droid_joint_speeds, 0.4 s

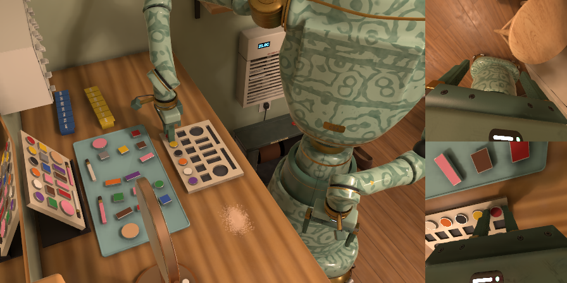R joints 61 99 -93 123 88 -64 92, 261 -465 824, -1 0 -100, -71 -71 1, 29. L joints 17 8 -45 94 52 -118 85, 346 59 686, 0 0 -100, 0 -100 0, 110. Torso joints 321. Base. Camera 1029 -32 1651, -67 -25 -70, -36 93 1

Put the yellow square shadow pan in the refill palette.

[0.04, 0.06, 0.11, -0.01, 0.19, -0.13, -0.12, 0.64, 0.00, 0.00, 0.00, 0.00, 0.00, 0.00, 0.00, 0.00, 0.000, 0.000, 0.000, 0.000]
